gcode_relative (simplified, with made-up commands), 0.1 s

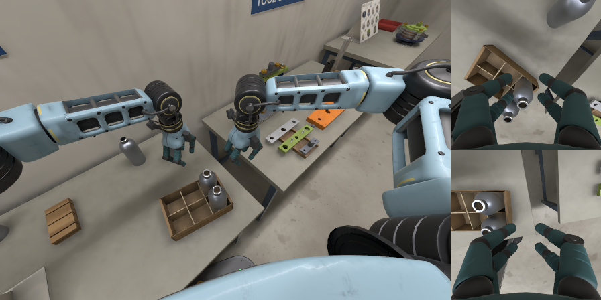R 411 -162 243, 1 0 -100, 22 -98 0, 28, tips 19 -22 131, 19 22 131, -19 23 131, -19 -22 131. L 487 21 218, 0 0 -100, 79 -61 0, 41, tips 19 28 131, 19 -29 131, -19 -29 131, -19 28 131. Base. Camera 126 -23 674, 59 -17 -79, -28 -96 0

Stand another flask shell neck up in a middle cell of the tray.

T1 G91 G1 X0.0 Y0.0 Z0.0 A0.0 B0.0 C0.0 S28.8
T2 G91 G1 X0.0 Y0.0 Z0.0 A0.0 B0.0 C0.0 S40.7
M100 (base) 17.4 19.9 0.0
